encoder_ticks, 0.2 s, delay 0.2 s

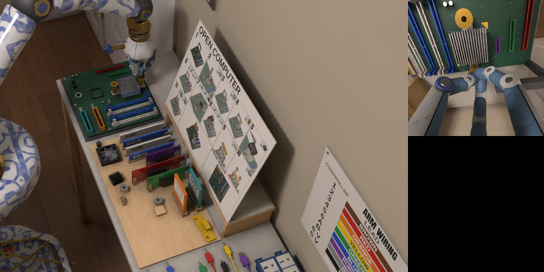R joints -32 49 -18 78 17 56 -42, 580 201 78, 0 1 -100, 62 79 1, 0, tips 0 -1 144, 10 0 145, 2 8 144. Torso joints 522. Base. Camera 120 -1083 1516, 29 55 -78, 91 -40 6
1682,2600,1838,2934,2241,2687,1572,0,0,-1,144,10,0,145,2,8,144,522,0,0,2048

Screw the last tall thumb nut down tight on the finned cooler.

1610,2629,1710,2938,2360,2703,2108,46,0,25,124,-26,-15,114,29,-17,113,522,0,0,2047
